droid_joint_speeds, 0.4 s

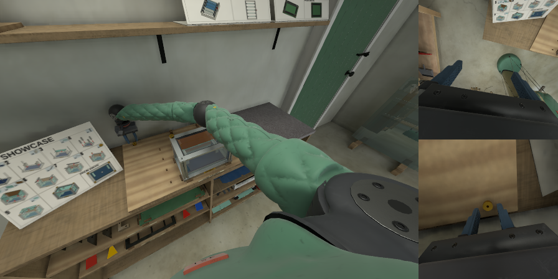R joints 76 6 -89 58 -101 82 -128, 933 114 907, 0 0 -100, -1 100 0, 38. L joints 24 113 -1 113 119 -102 21, 496 602 1433, 0 0 -100, 0 -100 0, 110. Torso joints 770. Base. Head -27 43. Camera 136 -30 1534, 64 -33 -69, -45 -89 1

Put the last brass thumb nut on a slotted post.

[-0.06, -0.03, -0.03, -0.08, -0.02, -0.07, -0.04, 0.65, 0.00, 0.00, 0.00, 0.00, 0.00, 0.00, 0.00, 0.00, 0.000, 0.000, 0.000, 0.000, 0.00, 0.00]
